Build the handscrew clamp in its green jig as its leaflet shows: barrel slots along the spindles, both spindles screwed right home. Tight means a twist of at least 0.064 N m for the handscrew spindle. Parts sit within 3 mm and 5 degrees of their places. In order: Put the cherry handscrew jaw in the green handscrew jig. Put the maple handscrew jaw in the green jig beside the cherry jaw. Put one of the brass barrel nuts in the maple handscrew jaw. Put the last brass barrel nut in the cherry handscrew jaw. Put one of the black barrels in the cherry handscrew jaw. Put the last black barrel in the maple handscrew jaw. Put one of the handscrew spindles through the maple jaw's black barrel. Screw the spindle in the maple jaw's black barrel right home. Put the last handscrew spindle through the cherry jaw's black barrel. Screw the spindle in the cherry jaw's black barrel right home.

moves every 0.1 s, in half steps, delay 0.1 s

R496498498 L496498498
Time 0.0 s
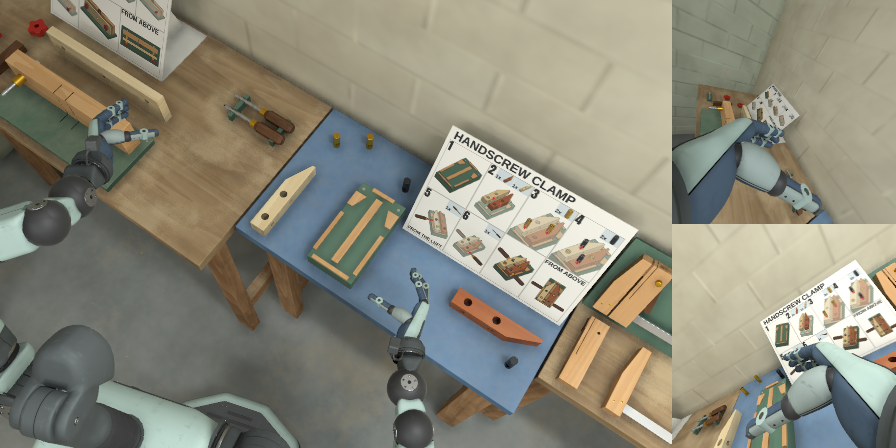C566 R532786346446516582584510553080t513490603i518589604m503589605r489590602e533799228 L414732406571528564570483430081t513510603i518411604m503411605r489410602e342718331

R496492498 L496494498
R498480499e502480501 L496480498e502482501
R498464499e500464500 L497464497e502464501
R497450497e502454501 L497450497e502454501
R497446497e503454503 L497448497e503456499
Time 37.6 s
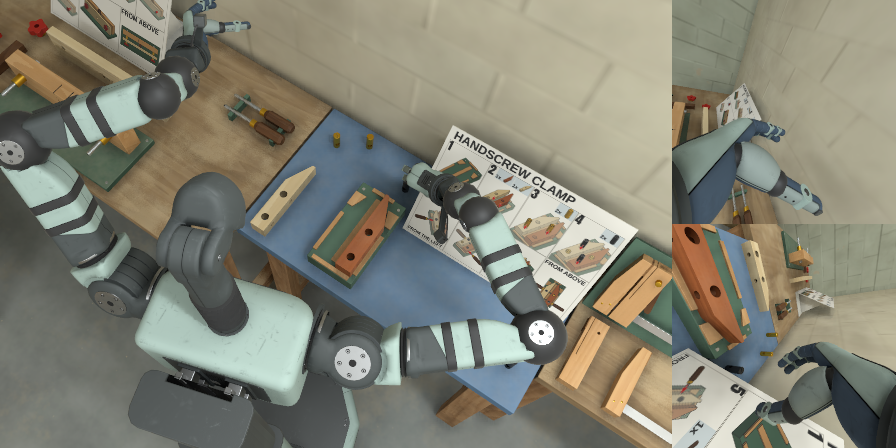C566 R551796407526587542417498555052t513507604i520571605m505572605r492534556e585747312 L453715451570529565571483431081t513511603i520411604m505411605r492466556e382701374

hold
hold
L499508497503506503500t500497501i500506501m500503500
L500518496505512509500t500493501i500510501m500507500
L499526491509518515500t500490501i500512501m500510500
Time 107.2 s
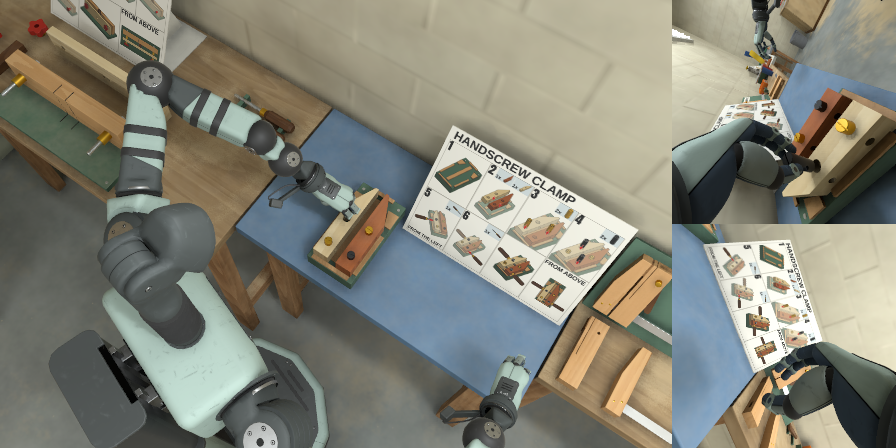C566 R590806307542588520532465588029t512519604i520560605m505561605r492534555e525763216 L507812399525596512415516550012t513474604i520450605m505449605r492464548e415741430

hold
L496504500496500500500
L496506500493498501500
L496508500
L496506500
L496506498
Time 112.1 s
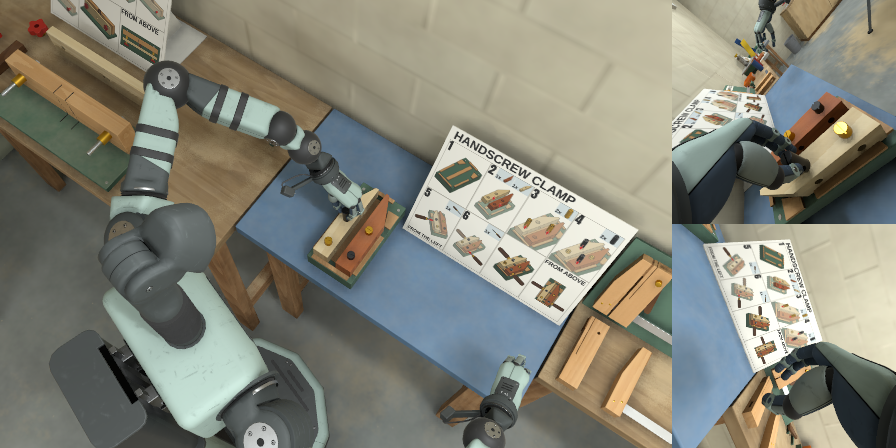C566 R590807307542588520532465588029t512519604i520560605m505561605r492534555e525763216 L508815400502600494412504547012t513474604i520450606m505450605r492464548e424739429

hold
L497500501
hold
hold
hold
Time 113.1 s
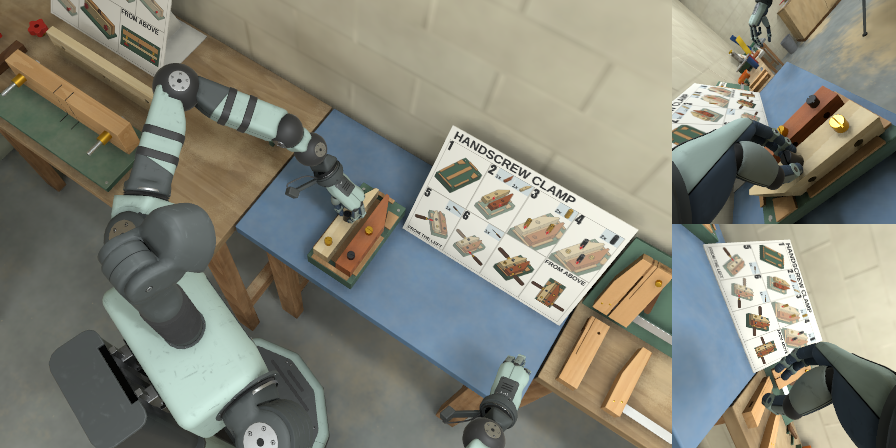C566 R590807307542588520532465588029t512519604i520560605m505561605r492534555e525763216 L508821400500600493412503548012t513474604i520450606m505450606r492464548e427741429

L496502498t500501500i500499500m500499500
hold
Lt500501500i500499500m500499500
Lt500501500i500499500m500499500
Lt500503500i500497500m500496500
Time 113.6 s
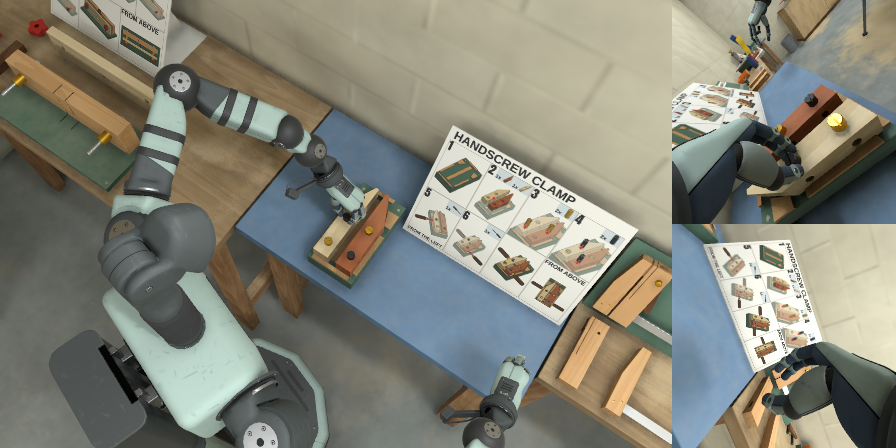C566 R590806307542588520532465588029t512519604i520560605m505561605r492534555e525763216 L508821400500600493412503548015t513476605i520448606m505448606r492464548e427741429

Lt500507500i500492500m500491500r500501502
Lt500508500i500492500m500491500r500501504
Lm500495500r500502505
Lt500502500r500501505
Lt500499500r500501504
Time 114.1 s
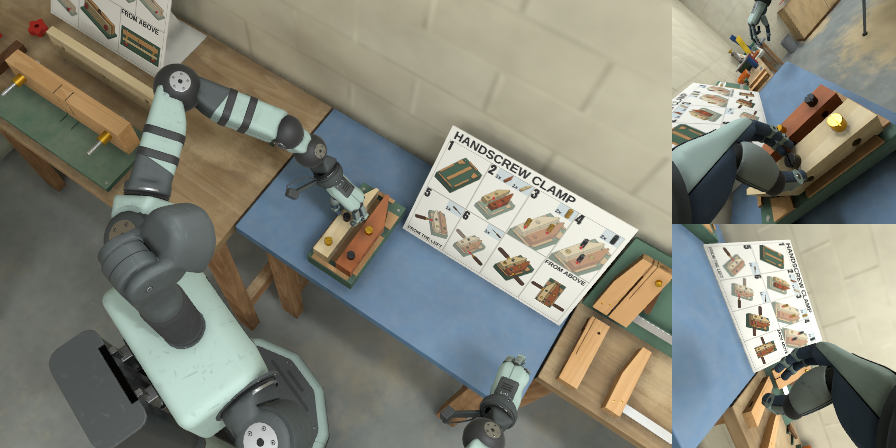C566 R590807307542588520532465588029t512519604i520560605m505561605r492534555e525763216 L508821400500600493412503548031t513483604i520440606m505439606r492466553e427741429

L497498501
hold
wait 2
L495478502500502500500
L491458507500506500500t500501500i500499500m500499500
L479464524501518503500t500502500i500498500m500498500
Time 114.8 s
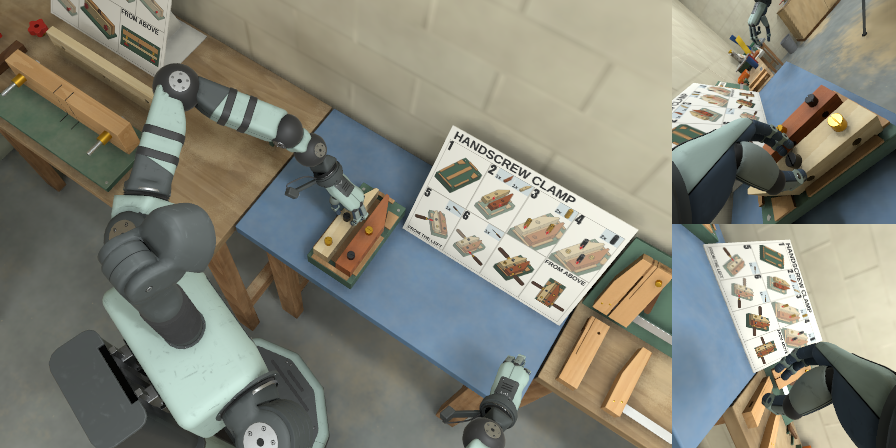C566 R590807307542588520532465588029t512519604i520560605m505561605r492534555e525763216 L508818401500600493413503549030t513482605i520440606m505439606r492467555e425739429

L465480542500530504500
L458490552500536506500
L457494556501536507500
L456498553501536507500
L456496553501538507500
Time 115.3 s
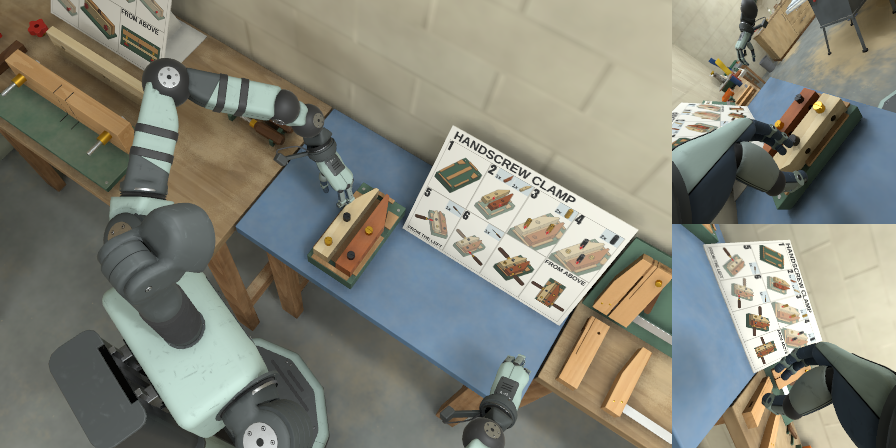C566 R590806307542588520532465588029t512519604i520560605m505561605r492534555e525763216 L498814412493600495430499571034t513484605i520438606m505437606r492467555e424735428

L457498551501538507500e528488490
L459500550501536507500e533488488
L457502551501536507500e541486485
L458502552501536507500
L457504551501538509500
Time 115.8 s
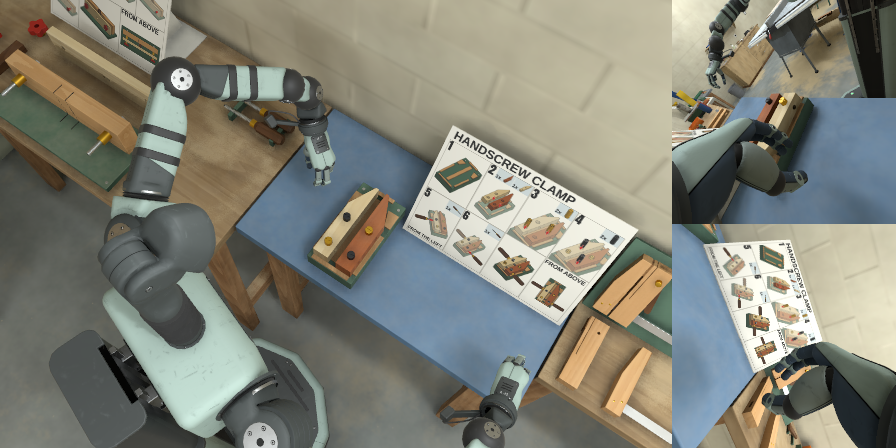C566 R590806307542588520532465588029t512519604i520560605m505561605r492534555e525763216 L487814426486599499458495591034t513484605i520438606m505437606r492467555e432731424

L457508549500538511500
L459510550500536511500
R498498499 L460510548500536511500
L460510548499536513500
L460512548499536513500e551526482
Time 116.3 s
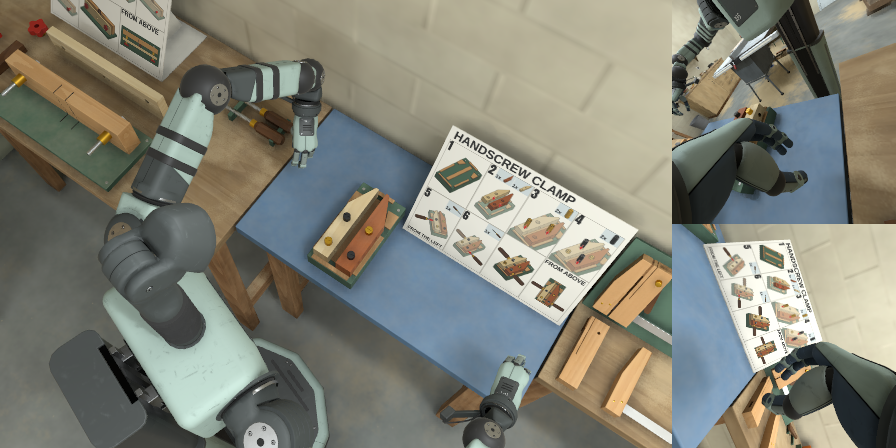C566 R590807307542588520532465588029t512519604i520560605m505561605r492534555e525763216 L476816440477597504492494599034t513484605i520438606m505437606r492467555e447732418

L458514547498536514500e542532487
L458514547500534515500e534538492
L461518546500534515500e531546494
L458520547502536516500e527550498
L461518546502534516500e518548499
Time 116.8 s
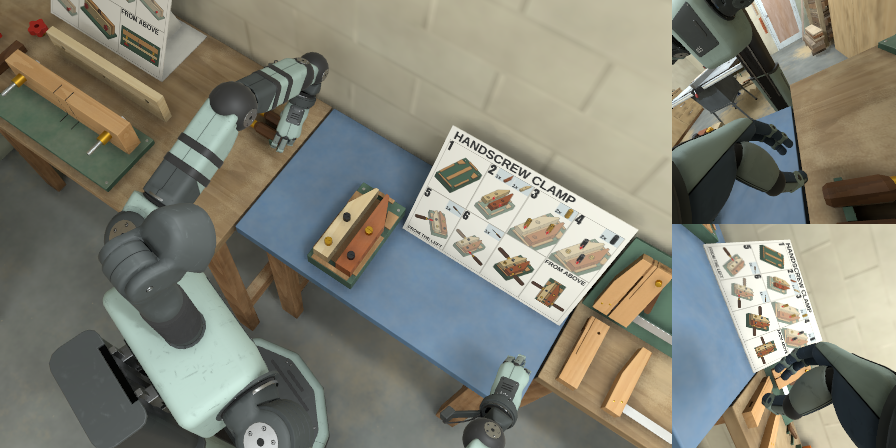C566 R590806307542588520532465588029t512519604i520560605m505561605r492534555e525764216 L465821453467594511525497597034t513484605i520438606m505437606r492467555e456742416

L461518546502534516500e514552502
L460520544505534515500e509548504
L463520541505532513500e509542499
L471514533504524510500
L477510523503518508500
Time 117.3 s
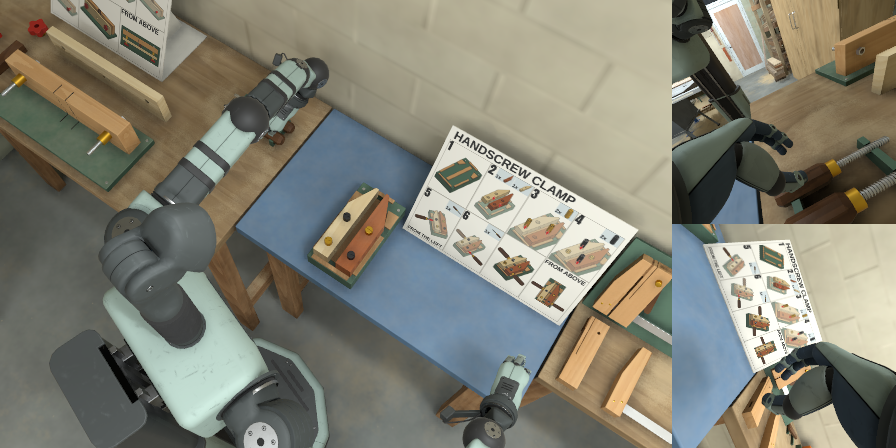C566 R590806307542588520532465588029t512519604i520560605m505561605r492534555e525764216 L455826466460588525553500585034t513484605i520438606m505437606r492467555e459752416

L486504512
L495502502502504501500
L496500498
L496498498500500500500
hold
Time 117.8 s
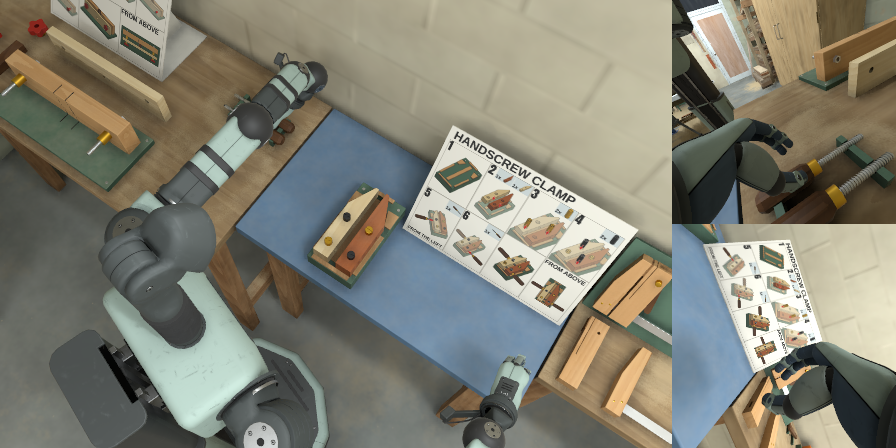C566 R590806307542588520532465588029t512519604i520560605m505561605r492534555e525764216 L453827468459586529558500581034t513484605i520438606m505437606r492467555e460753416

hold
hold
L504518495500496500500
L511534494500494500500
L509538495
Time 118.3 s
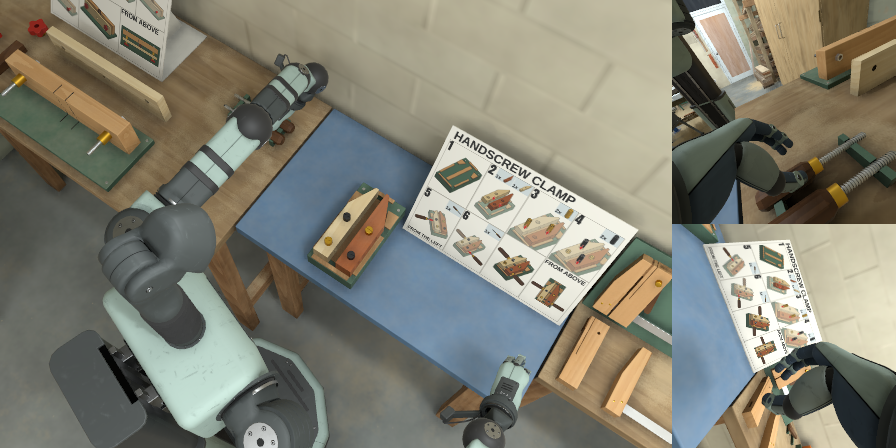C566 R590806306542588520532465588029t512519604i520560605m505561605r492534555e525764216 L454830467458586528556500583034t513484605i520438606m505437606r492467555e459757417

L504532495501498498500
L502528496501498498500
L498524499t500498500i500503500m500503500
L498516499t500495500i500506500m500506500
L499508502t499495500
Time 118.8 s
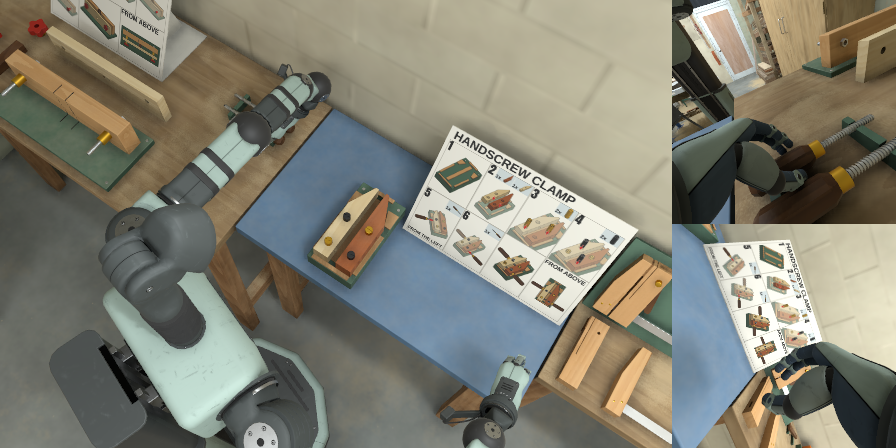C566 R590806306542588520532465588029t512519604i520560605m505561605r492534555e525764216 L455837467458587528555500584028t513481604i520440606m505440606r492467555e458764418

Lt499497499i500502499m500502499
Lt500490498i499504499m500503498r500500499
Lt501483495i499507498m500506497r500500498
L498500499t501482495i499508498m500507497r500500498
L498482499t501480494i499510497m500509497r500500498
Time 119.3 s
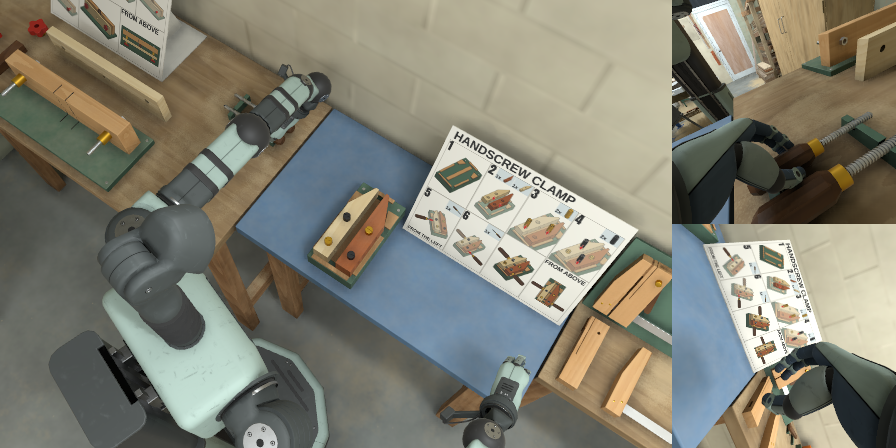C566 R590806307542588520532465588029t512519604i520560605m505561605r492534555e525763216 L456837467459587528555500583023t513478604i520443605m505442605r492466553e457765418

L496462498r500500498
L496452498t501487497i499507498m500506498r500500498
L497456497r500500498
L494474498t502486496r500500498
Lt502485496i499507498m500507498r500500498
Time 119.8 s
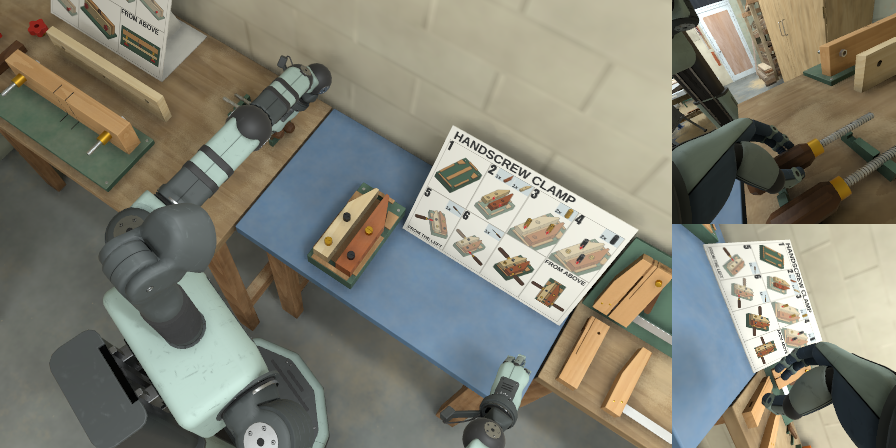C566 R590806306542588520532465588029t512519604i520560605m505561605r492534555e525764216 L456828467458587528555500583023t513479604i520443605m505443605r492466550e459756417

Lt502483495i499508498r500499498
L498498499m500508498r500499498
hold
Lt502483495r500499499
hold
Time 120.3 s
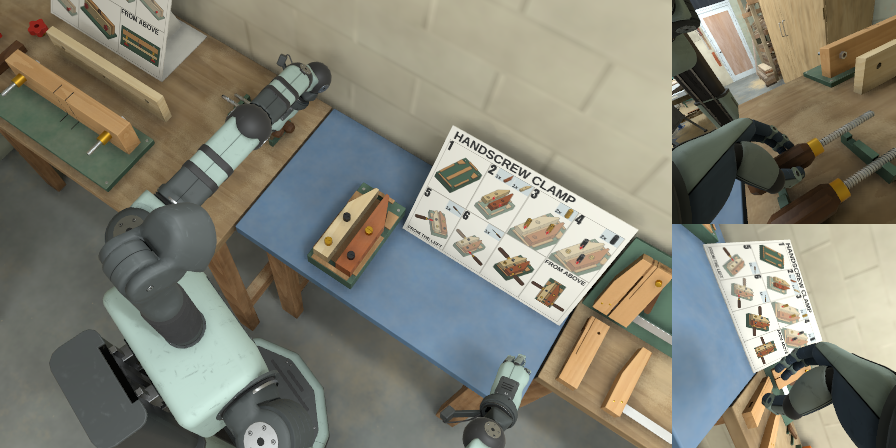C566 R590806307542588520532465588029t512519604i520560605m505561605r492534555e525764216 L456828467458587528555500584023t513478604i520443605m506443605r492464548e459756417

Lt502485496m499507497r500499499
L495498496
L484490480500498500500
L475478461501494498500
L473474450504482495500
L476476449508470492500
